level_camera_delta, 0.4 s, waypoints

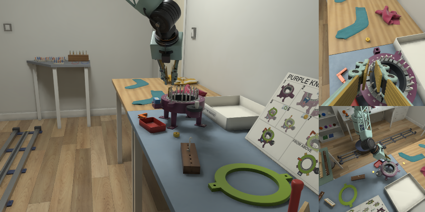R 50 219 1196, 9 76 64, 99 0 -14, 17. Camera 1177, 1 28 96, 100 -2 0

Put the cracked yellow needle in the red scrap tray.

R500523500500500500500
